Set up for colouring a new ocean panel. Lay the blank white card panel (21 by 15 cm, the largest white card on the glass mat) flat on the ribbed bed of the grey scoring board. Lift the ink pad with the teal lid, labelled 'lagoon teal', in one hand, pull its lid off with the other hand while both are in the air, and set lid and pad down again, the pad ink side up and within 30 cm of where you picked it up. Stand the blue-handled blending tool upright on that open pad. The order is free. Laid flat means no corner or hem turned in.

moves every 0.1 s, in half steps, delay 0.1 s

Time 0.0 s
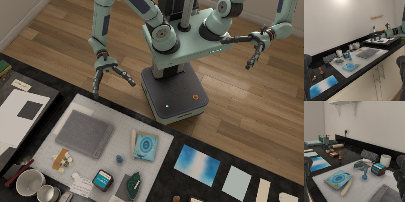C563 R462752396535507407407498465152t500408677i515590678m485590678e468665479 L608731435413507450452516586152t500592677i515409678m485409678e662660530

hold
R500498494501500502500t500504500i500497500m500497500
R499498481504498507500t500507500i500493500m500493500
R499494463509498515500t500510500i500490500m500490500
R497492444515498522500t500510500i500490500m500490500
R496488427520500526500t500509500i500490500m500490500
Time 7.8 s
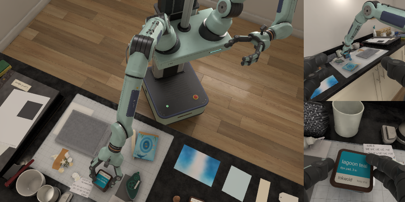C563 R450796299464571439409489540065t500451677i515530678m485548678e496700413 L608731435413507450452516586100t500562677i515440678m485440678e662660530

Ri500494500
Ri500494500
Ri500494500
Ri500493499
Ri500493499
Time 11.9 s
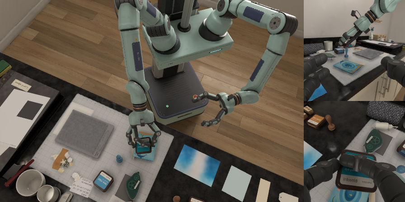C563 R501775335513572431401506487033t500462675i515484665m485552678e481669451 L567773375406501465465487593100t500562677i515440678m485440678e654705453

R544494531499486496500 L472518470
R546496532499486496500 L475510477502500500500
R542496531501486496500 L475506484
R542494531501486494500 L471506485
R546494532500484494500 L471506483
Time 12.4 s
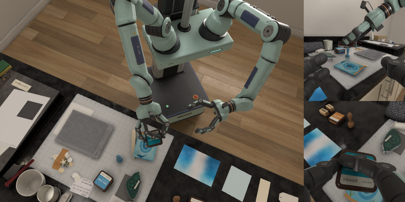C563 R512773344524571434404509475033t500462675i515484665m485552678e475669457 L560777368406500466467485593100t500562677i515440678m485440678e648711448

R551492535500482494500 L470502486
R551492535500482494500 L470500488
R548492532500484494500 L467500490e473504491
R542494529499486496500 L472500489e475502494
R535494523499488496500e484506506 L479498493
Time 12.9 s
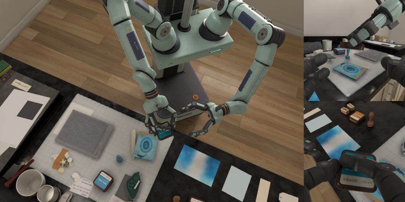C563 R524771353537569438409514461033t500462675i515484665m485552678e466672461 L552778364406500466466485593100t500562677i515440678m485440678e642714445

R521496514e489506501 L490500498
R509498504 L496500499
hold
Rt500528492m500456489
hold
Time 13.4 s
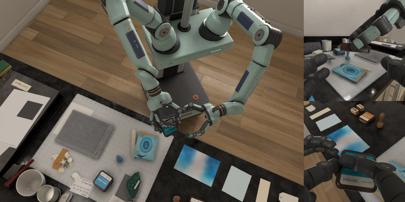C563 R529770356541568440411515456033t500462675i515484665m485552678e465673462 L549778363406500466466485593100t500562677i515440678m485440678e640714444

L496498499t500497500i500503500m500503500
L488500497t500495500i500504500m500504500
L475500494500498498500i500504500m500504500
L461500492499496496500t500497500i500503500m500503500
L451500490497496495500t500494500i500506500m500506500
L448502487497496495500t500502500i500501500m500501500
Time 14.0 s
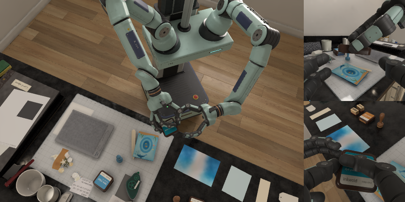C563 R529770356541568440411515456033t500462675i515484665m485552678e464673462 L544778362406501465465486592092t500558677i515443678m485443678e636714444

R500500500 L450502486497496495500t500501500
L456502485t500501500i500499500m500499500
L468500488
L479500493
L491500496
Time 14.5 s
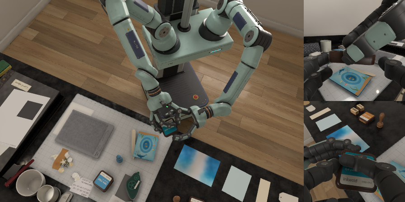C563 R529770356541568440411515456033t500462675i515484665m485552678e464673462 L532778358407503463463489592089t500557677i515445678m485445678e628716442

hold
L500500500
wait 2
Lt500496500i500503500m500503500
Lt500493500i500507500m500507500
Lt500490500i500510500m500510500
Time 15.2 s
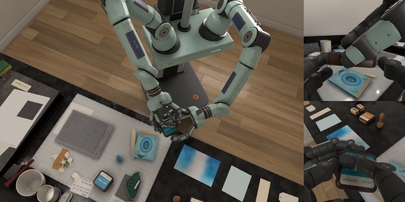C563 R529770356541568440411515456033t500462675i515484665m485552678e464673462 L530778357407503462462489592086t500555677i515446678m485446678e627716442

Lt500489500i500511500m500511500
Lt500489500i500499500m500511500
Lt500489500m500511500
Lt500495499i500506499m500504499
Lt500484496i500521497m500511497
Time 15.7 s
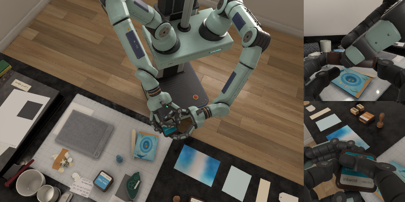C563 R529770356541568440411515456033t500462675i515484665m485552678e464673462 L530778358407503462462489592063t500541677i515448678m485462678e627716442

Lt500471490i500532494m500520494
Lt500467489i500534493m500522494
Lt500465488i500539492m500519495
Lt500465488i500541491
hold
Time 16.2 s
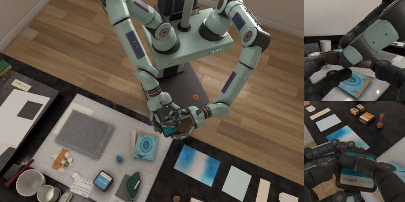C563 R529770356541568439411515457033t500462675i515484665m485552678e465673462 L530778358407503462462489592046t500536676i515449678m485487671e627716442

Rt500527493 Lt500467488i500543490m500502500
hold
R500498502
R498494501t500529491i500498500m500455488
R496490501
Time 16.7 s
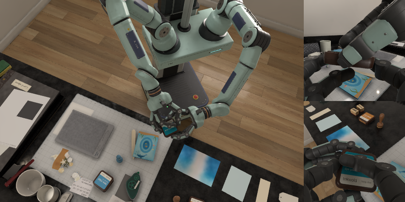C563 R529770356541568439411515457034t500462676i515484665m485552678e465673462 L530778358407503462462489592044t500536676i515449678m485490671e627716442

R494484500
R494478500
R492472500
R490470498
R490470498
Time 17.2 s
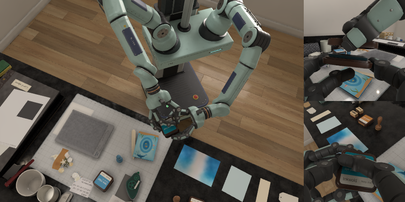C563 R527765356541568440411515457033t500462676i515482665m485552678e461674465 L530778357407503462462489592043t500534675i515447678m485490671e627716442

R495478497
R498490500
hold
hold
R502500484
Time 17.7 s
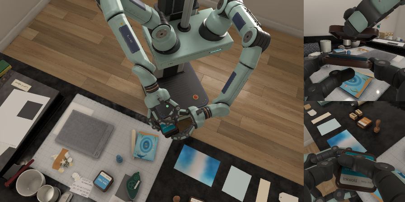C563 R526761355541568440411515456033t500462676i515482665m485552678e458675467 L530778357407503462462489592043t500534675i515447678m485490671e627716442

R501498463 Lt500470489i500546489
R499498436
R498500415e480554429
R499508405501500502500e483564418
R498518401503498505500e497564413
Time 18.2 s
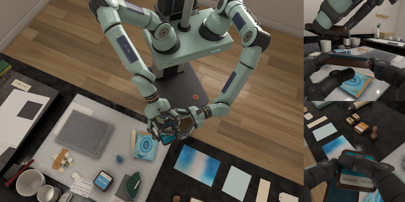C563 R526761340542568440411515456033t500462676i515482665m485552678e455683457 L530778357407504462462489592043t500534675i515447678m485490671e627716442

R499534405503496511500e512562410
R501552414504494517500
R500564418505492522500
R499568419507492522500
R499570419506492524500
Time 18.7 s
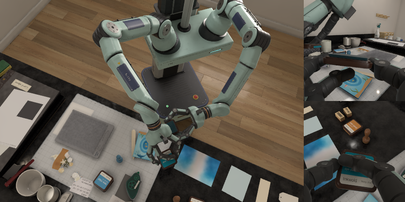C563 R526774316536576446413506451033t500462676i515482665m485552678e458701432 L530778357407504462462489592043t500534675i515447678m485490671e627716442

R501572422504492524500
R500572424505490522500
R500570426505492522500
R498570440504494517500
R500566459501496513500
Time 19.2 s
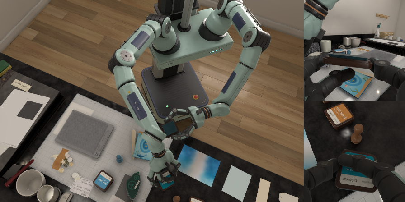C563 R526793296524586454418493443033t500462676i515482665m485552678e473721411 L530778357407504462462489592043t500534675i515447678m485490671e627716442

R498556477
R499546489
R499532498
R498516500
R500506500
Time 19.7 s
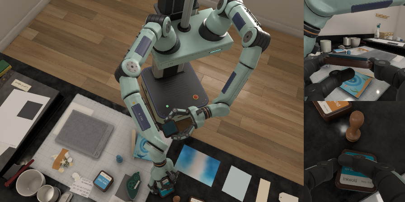C563 R526806292521587455419490442033t500462676i515482665m485552678e479732405 L530778357407504462462489592043t500534675i515447678m485490671e627716442

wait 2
Rt500516496m500474496
Rt500501500m500497500
Rt500499500i500501500m500500501
Rm500500501
Rt500499500i500502500m500499500
Rt500498500m500499499
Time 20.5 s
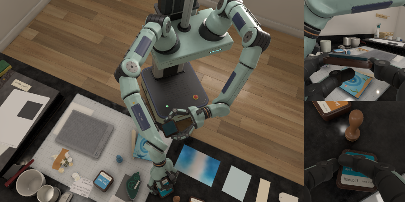C563 R526806292521586454419490443035t500461676i515482665m485556679e479732405 L530778357407503462462489592043t500534675i515447678m485490671e627716442

Rt500494500i500505501m500502499
Rt500489501i500520508m500506500
Rt500484501i500529510m500510500
Rt500480500i500535509m500511500
Rt500478499i500531506m500511500
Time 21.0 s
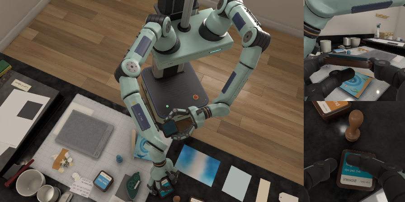C563 R526806292521586454419490443054t500454676i515499672m485561678e479732405 L530778358407503462462489592043t500534675i515447678m485490671e627716442

Rt500479498i500532503m500509500
Rt500484499i500526502m500505500
Ri500521501m500501500
R501498502i500515500m500499500
R501488504t500499501i500511500m500498500
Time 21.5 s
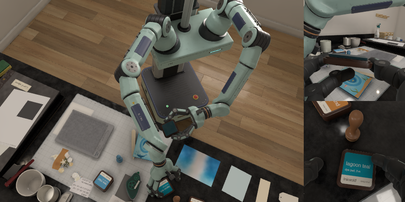C563 R526806292522586455419490443107t500429675i515544678m485573678e479732405 L530778357407503462462489592043t500534675i515447678m485490671e627716442

R499466506t500505501m500497500
R496442507t500511501m500497500
R496424516t500511501m500497500
R498416526502500500500t500509501m500497500
R499410537t500506500m500497500
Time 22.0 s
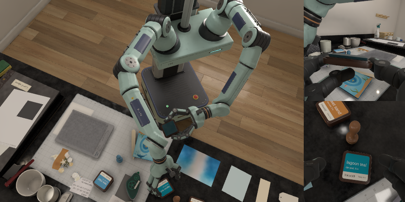C563 R525796294521586454419490443103t500436676i515554678m485569678e477725408 L530778357407503462462489592043t500534675i515447678m485490671e627716442

R499406545t500504500m500497500
R498406551t500503500m500497500
R500406551m500497500
R499412555500500498500m500497500
R499422562500502494500m500497500
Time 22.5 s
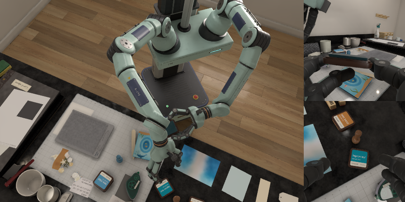C563 R525771306521586454419490443095t500443677i515554678m485565678e473707418 L530778357407503463462489592043t500534675i515447678m485490671e627716442

R497442569497504489500m500497500
R497470580494506482500m500497500
R495494585493506480500m500497500
R497504586493506478500m500497500e459450589
R498506582493506478500m500497500e472450588
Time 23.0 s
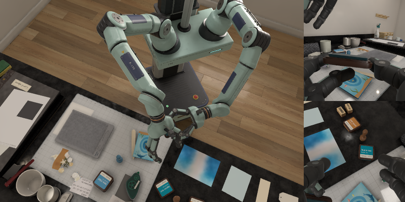C563 R524758325528581449415496447092t500443677i515554678m485561678e462691438 L530778357407503463462489592043t500534675i515447678m485490671e627716442

R497506578493506478500m500497500
R497508571495506480500m500496500
R499508564494506482500
R499506562494506482500
R499510562494504482500 Lt500471490i500545489
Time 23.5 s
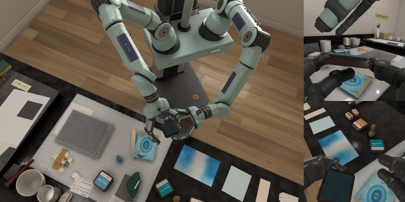C563 R524760345539572442412508452090t500443677i515554678m485556678e458679459 L530778357407503463462489592043t500534675i515447678m485490671e627716442

R497516561494504482500m500499500
R497518547495504486500
R500516527498502491500
R503510511
hold
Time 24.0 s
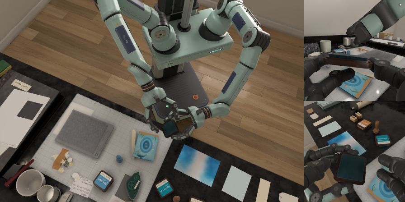C563 R524763358545563437412517455089t500443677i515554678m485556678e455677470 L530778358407503463462489592043t500534675i515447678m485490671e627716442

hold
hold
R500502500
R502506499
R505510495
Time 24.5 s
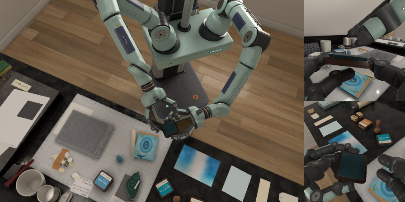C563 R524764358545563437412518455089t500443677i515554678m485555678e454677470 L530778357407503462462489592043t500534675i515447678m485490671e627716442

R513518491
R516528487498498500500
R516530487
R513526489
R510518494
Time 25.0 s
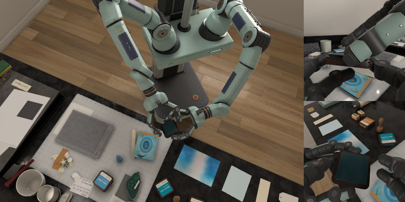C563 R527770355546562437413518454089t500443677i515554678m485555678e457677464 L530778357407504462462489592043t500534675i515447678m485490671e627716442

R507510498
hold
R500502500
hold
hold
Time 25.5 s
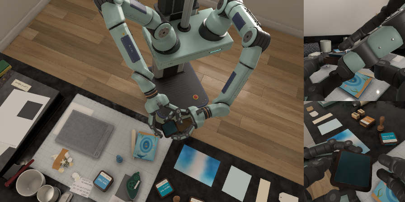C563 R528773355546562437413518454089t500443677i515554678m485555678e460677460 L530778357407503462462489592043t500534675i515447678m485490671e627716442

Rt500501500i500499500m500498500
Rt500505500i500495500m500495500
Rt500508500i500492500m500492500
Rt500510500i500489500m500489500
Rt500511500i500489500m500488500
Rt500511500i500489500m500489500
Rt500503499i500499499m500499499
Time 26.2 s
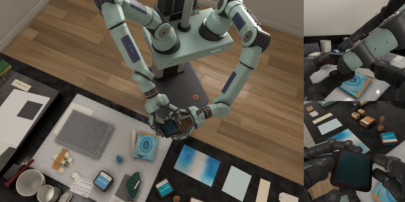C563 R528773355546562437413518454069t500453677i515544678m485544678e460677460 L530778357407503462462489592043t500534675i515447678m485490671e627716442

Rt500510498i500496499m500493499
Rt500517496i500492498m500487498
Rt500518496i500490498m500485498
Rt500521496i500488498m500480497
Rt500521496m500479496
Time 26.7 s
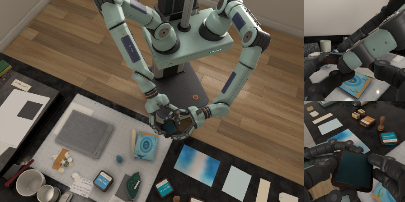C563 R528773355546562437413518454060t500456676i515533677m485545678e460677460 L530778357407504462462489592043t500534675i515447678m485490671e627716442

Rm500478496
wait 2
Lt500485496i500524497
Lt500499500i500501500
Lt500501500i500499500m500499500
hold
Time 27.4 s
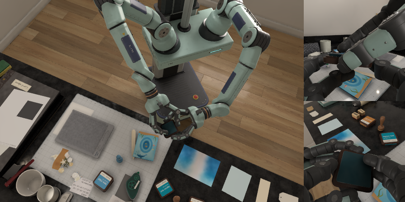C563 R528773355546562437413518454055t500458676i515525675m485546678e460677460 L530778357407504462462489592045t500536676i515445679m485490671e627716442

Lt500500499m500498500
Lt500500499i500500501m500498500
Lt500505500i500496500m500494501
Lt500512501i500491500m500482505
Lt500515501i500489499m500473506
Rt500517497m500475496 Lt500513501i500489499m500469505
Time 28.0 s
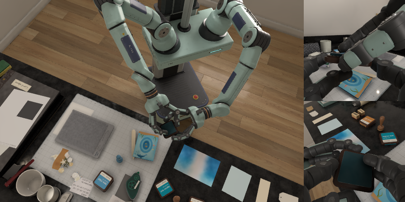C563 R528773355546563437413518454055t500459676i515525675m485547678e460677460 L530778357407503462462489592058t500542676i515441679m485482673e627716442

Lt500511500i500490499m500471502
Lt500509500i500492500m500479501
hold
Lt500503500i500499500
L504498501i500502500m500498500
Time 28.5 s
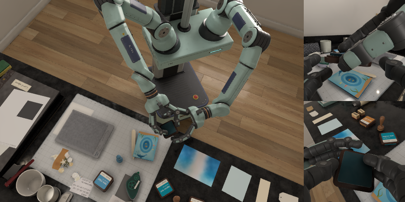C563 R528773355546563437413518454055t500459676i515525675m485547678e460677460 L530778357407503462462489592102t500559676i515426678m485444678e627716442

L509498504i500503500
L518498509i500503500
R499498498 L530500512i500503500
R489498493 L539500516i500503500
R477500484 L545498519i500503500
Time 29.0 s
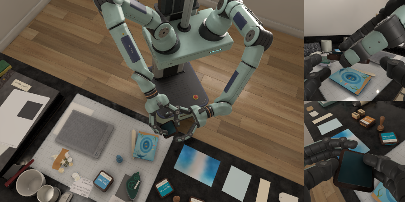C563 R528773354546563437413518454055t500459676i515525675m485547678e460677460 L534778359407503462462489592102t500560676i515429678m485442678e630715442

R463502474500502502500 L547496520i500503500e528482511
R449504463501506502500 L545496519i500503500
R441506456501512504500 L541496516i500503500
R439508456502518507500 L536496513i500503500
R442508459502522509500 L530494512i500503500
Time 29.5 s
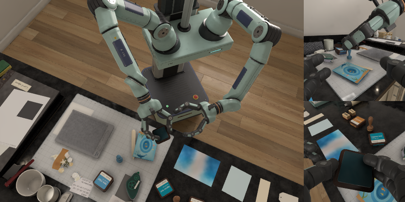C563 R517774347542564436411517458055t500459676i515525675m485547678e454683459 L546777364408504462462489592100t500560676i515434678m485442678e638710445

R451506465502520507500 L524494510i500503500
R460504471500518506500 L517494508i500503500
R463504476500516506500 L513496505i500503500
R467500475500514506500 L513496505i500503500
R466504477501514504500 L515496506i500503500
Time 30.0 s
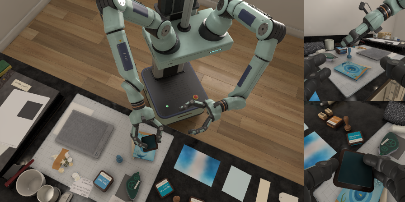C563 R504776337527567431404512474055t500459676i515525675m485547678e465677454 L552776366407503462462489592098t500560676i515438678m485442678e642708447

R465506477501514504500 L513496505i500503500
R465504477501514504500 L513496505
R467502475502514507500 L515496506
R467504475502514507500 L515496506
R467504475500514506500 L513496505
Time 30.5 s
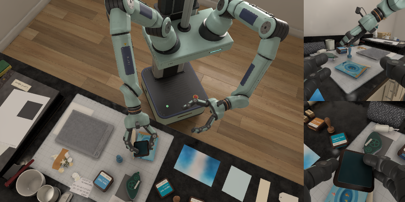C563 R495778331516569429401508486055t500459676i515525675m485547678e474674449 L556775368407504462462489592096t500560676i515441678m485442678e645707449

R459506473501516504500 L515494506
R454508468502518507500 L518494509
R451510465502520507500 L520494509
R448508460502522509500 L523494508
R432512450503528511500 L528492511
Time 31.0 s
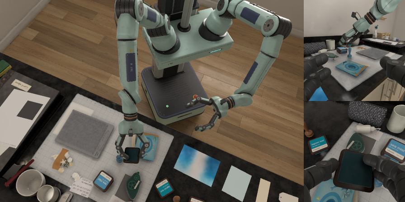C563 R484780323502570429400504501055t500459676i515525675m485547678e484675441 L560773370407503462462489592096t500560676i515441678m485442678e648705451

R422514440503532511500 L532490514
R419514437503534513500 L536490513
R418516439503534513500e545552433 L535490515
R426520442501530511500e524560438 L533490514
R430530452502524509500e510562445 L534490513
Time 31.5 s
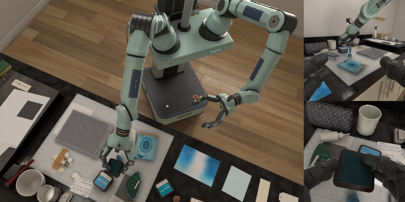C563 R464783308476572434404494528055t500459676i515525675m485547678e497684425 L569771373408503462462488592096t500560676i515441678m485442678e653702455

R448538462500516506500e503558453 L530490512
R463540474 L526492511
R479534485500504502500 L518494509
R487522493 L509496504
L503498503
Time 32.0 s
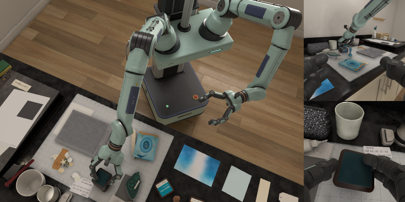C563 R451792299465571439409489540055t500459676i515525675m485547678e496697415 L576769376408504462462489592096t500560676i515441678m485442678e657699458

hold
R500500500
hold
hold
R500502500
